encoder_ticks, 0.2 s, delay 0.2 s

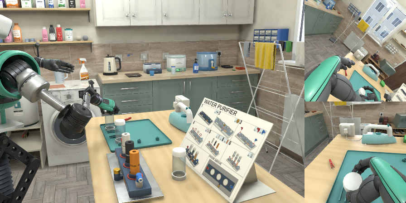R joints 28 48 -41 113 12 -66 109, 552 -195 116, 44 43 -79, 70 -71 1, 48, tips 15 15 124, 24 77 125, 6 78 125, -10 42 56, -22 41 51. L joints 29 39 -9 118 76 -58 67, 495 95 365, 1 -96 -27, -100 -4 8, 96, tips 15 12 123, 21 -106 124, 4 -106 125, -13 -107 122, -28 -104 102. Torso joints 336. Base. Camera -580 -1316 570, 79 56 -24, 58 -82 -2
2371,2596,1586,3338,2183,1294,3289,48,15,15,124,24,77,125,6,78,125,-10,42,56,-22,41,51,2376,2489,1948,3396,2914,1386,2809,96,15,12,123,21,-106,124,4,-106,125,-13,-107,122,-28,-104,102,336,0,0,2048

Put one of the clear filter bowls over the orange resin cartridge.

2323,2543,1681,3359,2179,1252,3210,33,16,35,120,23,67,123,6,67,122,-11,43,56,-21,41,51,2377,2489,1948,3396,2914,1386,2810,96,15,12,123,21,-106,124,4,-106,125,-13,-107,122,-28,-104,102,336,0,0,2048
